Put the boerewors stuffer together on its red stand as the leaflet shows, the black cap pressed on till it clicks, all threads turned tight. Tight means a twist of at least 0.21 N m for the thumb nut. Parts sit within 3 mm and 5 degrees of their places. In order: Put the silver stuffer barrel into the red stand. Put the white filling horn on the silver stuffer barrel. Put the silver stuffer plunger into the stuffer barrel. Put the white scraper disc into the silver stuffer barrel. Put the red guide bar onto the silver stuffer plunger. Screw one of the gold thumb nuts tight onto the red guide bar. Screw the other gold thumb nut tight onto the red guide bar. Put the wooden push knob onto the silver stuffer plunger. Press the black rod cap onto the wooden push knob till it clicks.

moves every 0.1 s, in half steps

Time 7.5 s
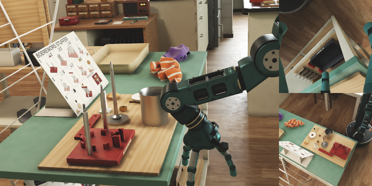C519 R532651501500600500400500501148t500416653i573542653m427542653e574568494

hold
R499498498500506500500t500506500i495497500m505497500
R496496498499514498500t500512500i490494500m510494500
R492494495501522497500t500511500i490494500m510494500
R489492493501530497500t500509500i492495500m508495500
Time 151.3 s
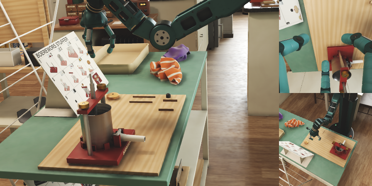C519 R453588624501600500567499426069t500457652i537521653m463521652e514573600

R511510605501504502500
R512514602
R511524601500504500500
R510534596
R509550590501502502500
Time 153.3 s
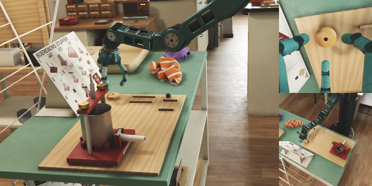C519 R458636668500600500564500423070t500457652i537521653m463521652e527581622

R500508500
R500520500
R500534500
R500540500
R500538500
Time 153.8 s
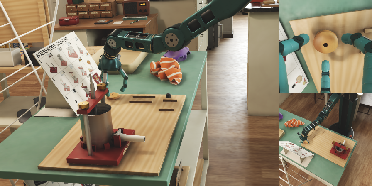C519 R458644668500600500564500423070t500457652i537521653m463521652e527581622

R500530500t500503500i497498500m502499500
R500524500t500508500i492496500m507496500
R500518500t500512500i489494500m510494500
Rt500505500i497498500m504498500
R500502500t500509498i488493496m512493497
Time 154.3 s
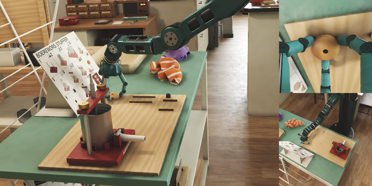C519 R458649668500600500564500423053t500466653i530517653m469518653e526580622

Rt500520492i474485487m525485488
Rt500531485i462478476m538478477
Rt500532484i460477474m539477474
Rt500530485
hold
hold
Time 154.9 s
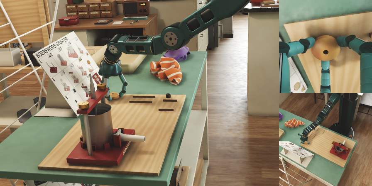C519 R458649668500600500564500423047t500470651i528516652m471516651e526580622

R500488500
R500472500
R500448496
R501426490500498500500
R500412477500496500500
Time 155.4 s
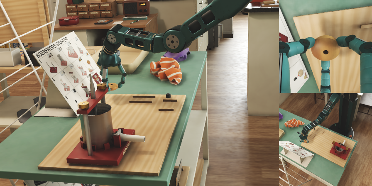C519 R458635666499600500564501423047t500470651i528516651m471516651e527582621

R501410462499494498500
R500414444499492498500
R500424430499490498500
R501440416499488498500
R501452407499486498500
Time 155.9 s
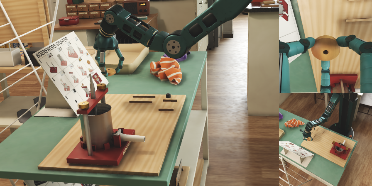C519 R458615648499600500571501430047t500470651i528516651m471516651e527585614

R500460402499486498500
R501464400499486498500
R499466401499484498500
R497464402499486498500
R497462402499488498500
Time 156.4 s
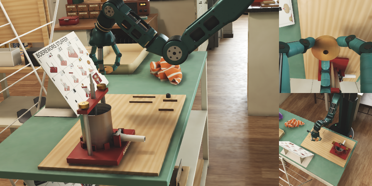C519 R458605621500600500580500440047t500470651i528516651m472516651e524587601

R497462402500486500500
R497462402500486500500
R496460403499488498500
R496458403499488498500t500529486i460479475
R495460405499488498500i460479474m539478474
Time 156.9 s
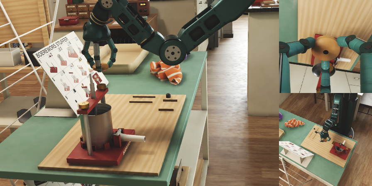C519 R457594594500600501587500450047t500470651i528516651m472516651e520584587

R495460405498490501500i460479474m539478474
R497458404498490501500i460479475m539478475
R496458403499488498500i460479475m539478475
R495458405499488498500i460479475m539478475
R495458405500488500500i460479474m539478474
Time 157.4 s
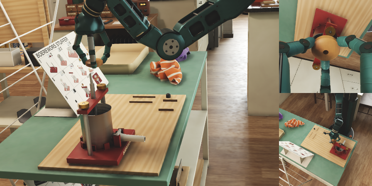C519 R456583567500600500591500460047t500470651i528516652m472516651e516575572

R496462407500490500500i460479474m540479474
R496480423500492500500i460479474m540479474
R497500444498494501500i460479474m540479474
R499514470498496501500i460479474m540479474
R499520491i460479474m540479474
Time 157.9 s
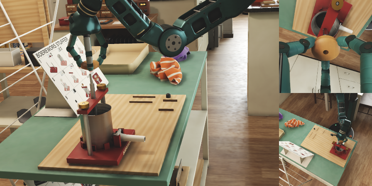C519 R455581552500600500594500465047t500470651i528516651m472516651e515569562

R500516500i460479474m540479474
Ri460479474m540479474
R500500500i460479474m540479474
Ri460479474m540479474
Ri460479474m540479474
R500504500i460479474m540479474
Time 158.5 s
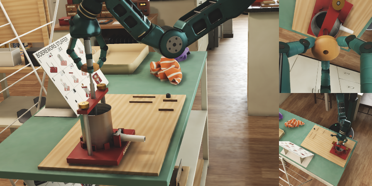C519 R455582552500600500594500465047t500470651i528516651m472516651e516570562

R500510500i460479474m540479474
R500512500i460479474m540479474
R498510501497500499500i460480474m540479474
R498510501i460480474m540479474
R500510500500500500500i460480474m540479474
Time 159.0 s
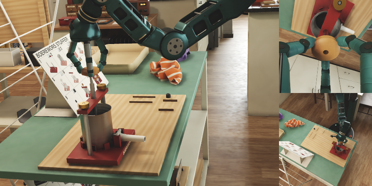C519 R454586552500600499594499465047t500470651i528516651m472516651e517572562

R500510500i460480474m540479474
R500512500i460480474m540479474
R501512502i460480474m540479474
R501512502i460480474m540479474
R500510500i460480474m540479474
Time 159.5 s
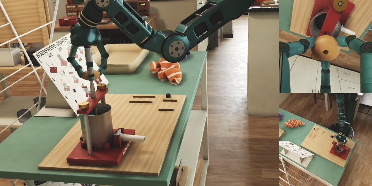C519 R455589552500600499594499465047t500470651i528516651m472516651e518574563

R500510500i460480474m540479474
R500510500i460480474m540479474
R500510500i460480474m540479474
R500512500i460480474m540479474
R502512499i460480474m540479474
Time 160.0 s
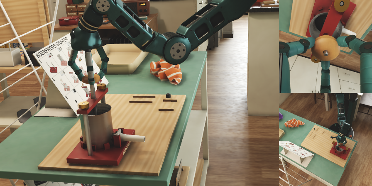C519 R455592552500600499594499465047t500470651i528516651m472516651e519576563

R500510500i460480474m540479474
R500506500i460480474m540479474
Ri460480475m540479474
Ri460480475m540480474
Ri460480475m540480474
Rt500524490i466484482m534483481
Rt500509497i486493495m514493495
Rt500499500i500500501m500500501
R500502500500502500500t500499500i501500500m499500500
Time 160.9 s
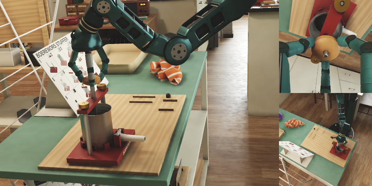C519 R455593552500600499594500465049t500468651i529517652m471517652e519577563

Rt500499500i501501500m499501500
Rt500498500i501501500m499501500
R500502500t500495500i504502500m496502500
Rt500493501i506503500m495503500
R500498500
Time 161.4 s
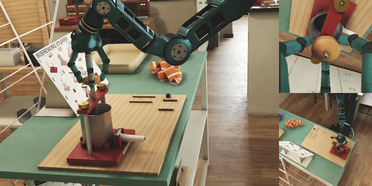C519 R455593552500600499593500464057t500464651i532518652m467519652e519577563

R500488500
R501474502
R504458507t500499500
R508448514500502500500t500502500i498499500m501499500
R521458532500506504500t500507500i493496500m506496500
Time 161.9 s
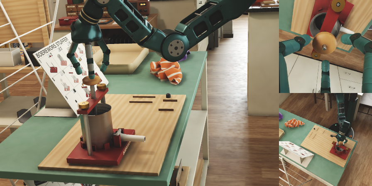C519 R455585553500600499593500464065t500460652i536521652m464521652e517573563

R536480553500510507500t500511500i490494500m510494500
R545512569498512508500t500511500i490494500m510494500
R549536575498514508500t500511500i490494500m510494500
R550550577500514507500t500503499i496498499m503498499
R552552576500514507500t500513495i484491493m516491493
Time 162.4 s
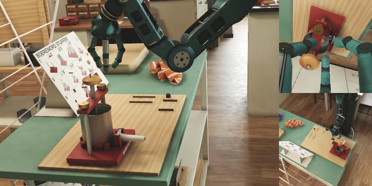C519 R467589571491600498588507453036t500475652i523513652m477513652e524587572

R553552578500516507500t500502500i498499500m502499500
R550550577500516507500t500505499i493496498m507496498
R549548578500514504500t500514494i482489490m518490491
R550548580499514503500t500498501i501501501m498501501
R548548581498514501500t500493504i508505505m493504505
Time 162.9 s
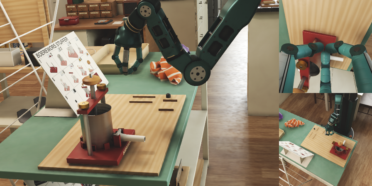C519 R481602592484599499580512441003t500488647i507504645m492505646e540603585

R548546581500516500500t500489505m488507507
R546544582502516499500i507504503
R546544582501516497500
R544544583500516496500
R544542583499514494500
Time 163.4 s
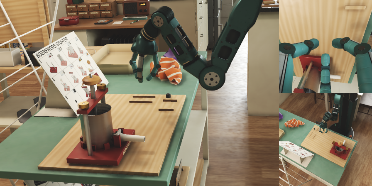C519 R494615615486599500571510430030t500477652i520512653m480511653e555611594

R545540585499514491500
R544540586500516493500
R544540586500516493500
R545542585499516491500
R544540586499516491500
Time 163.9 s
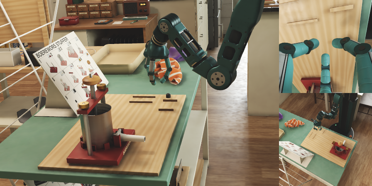C519 R507626639493600500560504420030t500477652i520512653m480511653e564613601

R543540584500516493500
R541538580500514493500
R536534569500512493500
R526528547501510495500
R513522522
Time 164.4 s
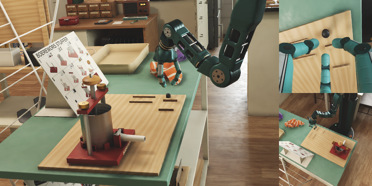C519 R517636658500600499550499413030t500477652i520512653m480511653e568613606

R504512507
hold
R500500500
hold
hold
R500506500
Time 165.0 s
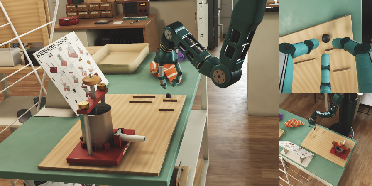C519 R518638659500600500550500413030t500477652i520512653m480511653e568613606

R500516500
R499528498
R497536499
R500534500
R500528500t500502500i498499500m502499500
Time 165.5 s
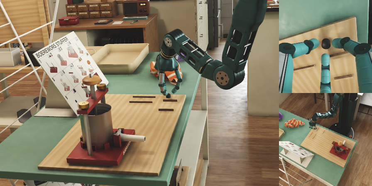C519 R517646659500600500550500413030t500477652i520512653m480511653e571614603

R500522500t500508500i493496500m507496500
R500516500t500510500i492495500m508496500
R500510500t500508497i490494495m511494495
Rt500517490i477486484m524486484
Rt500527482i465480471m535480470
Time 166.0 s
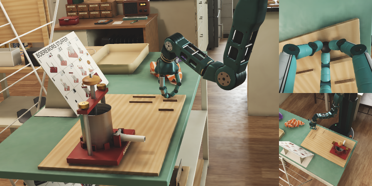C519 R517649659500600500550500413014t500485651i514508651m487508652e572615602

Rt500529480i463479468m537479467
Rt500528481m536479468
hold
hold
hold
R499488498
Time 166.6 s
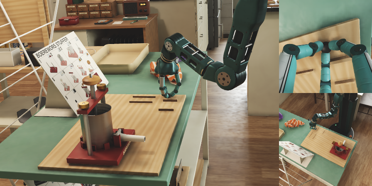C519 R517648659500600500550500413013t500486650i514508651m487507651e572615602

R497476495
R487462478500494500500
R475454457500490500500
R462452439500486500500
R453456425500482500500
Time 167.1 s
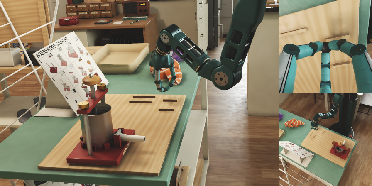C519 R511637648500600501557501418013t500486650i514508651m487507651e568614602

R450456420499482498500
R452456419497482499500
R450456420498480501500
R450454420498480501500
R453454421497482499500
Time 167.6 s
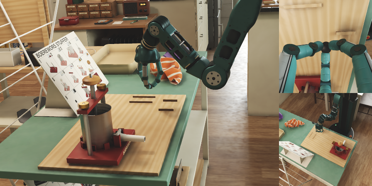C519 R497625626500600500571500430013t500486650i514508651m487507651e558612598

R453454421499482498500
R453454421500482500500
R452452419498482501500
R453452421497482499500
R454452423499480498500
